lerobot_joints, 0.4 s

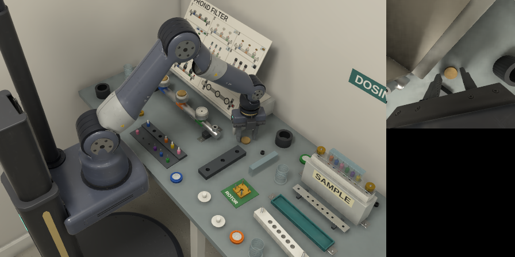R joints 16 50 79 0 51 -76, 542 -142 824, 0 -1 -100, 87 -49 0, 46. Torso joints 472. Base. Camera -233 -850 1892, 43 57 -70, 79 -61 -1
{"j1.pos": 16.3, "j2.pos": 50.3, "j3.pos": 78.9, "j4.pos": -0.5, "j5.pos": 50.9, "j6.pos": -76.4, "grip.pos": 42, "t1.pos": 472.3, "forward.pos": 0.0, "left.pos": 0.0, "turn_left.pos": 0.0}

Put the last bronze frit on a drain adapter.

{"j1.pos": 16.3, "j2.pos": 51.2, "j3.pos": 79.0, "j4.pos": -0.5, "j5.pos": 49.8, "j6.pos": -76.4, "grip.pos": 42, "t1.pos": 472.3, "forward.pos": -0.2, "left.pos": 0.0, "turn_left.pos": 0.0}
